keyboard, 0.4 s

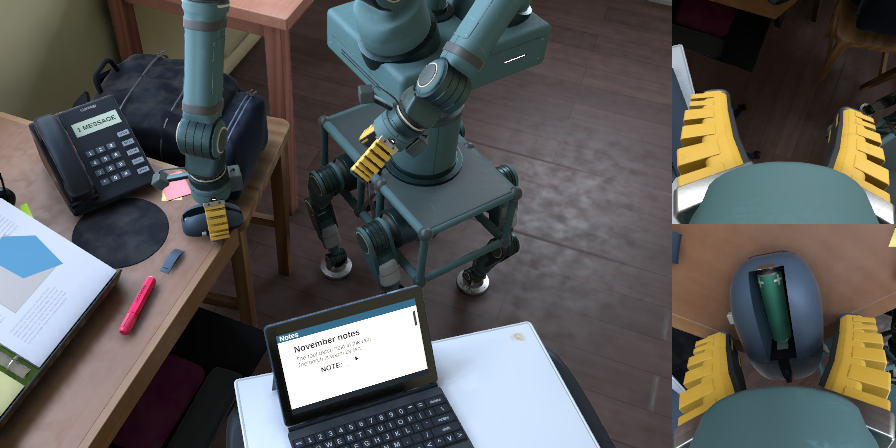R -224 1056 1001, 0 100 0, -26 0 97, 71. L 47 921 1014, -64 77 -1, 17 16 97, 72. Camera 1830, 0 73 68, 100 0 0

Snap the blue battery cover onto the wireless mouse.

R> a14 r44 s19 e9 x1 L> a31 f14 i1 q3 j3 x1
